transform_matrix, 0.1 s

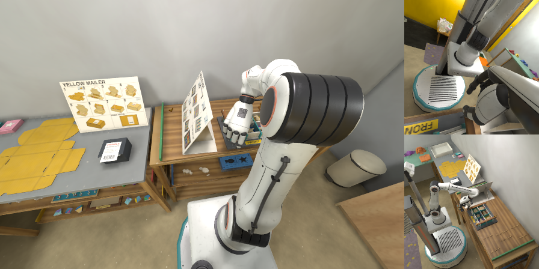R 392 -99 115, 0 0 -100, -82 57 0, 17, tips 23 40 176, 33 95 178, 7 62 105, -14 57 94, -30 55 85. Base. Camera 17 143 652, 64 -10 -77, -16 -99 0
matrix: -0.566 -0.824 -0.004 0.392 -0.824 0.566 -0.001 -0.099 0.003 0.002 -1.000 0.115; gripper: 0.017; thumb: 0.023 0.040 0.176; index: 0.033 0.095 0.178; middle: 0.007 0.062 0.105; ring: -0.014 0.057 0.094; little: -0.030 0.055 0.085
base: 0.000 0.000 0.000

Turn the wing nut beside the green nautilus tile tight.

matrix: -0.565 -0.825 -0.002 0.393 -0.825 0.565 -0.001 -0.099 0.002 0.002 -1.000 0.115; gripper: 0.014; thumb: 0.021 0.043 0.176; index: 0.030 0.095 0.178; middle: 0.009 0.062 0.105; ring: -0.014 0.058 0.094; little: -0.030 0.056 0.084
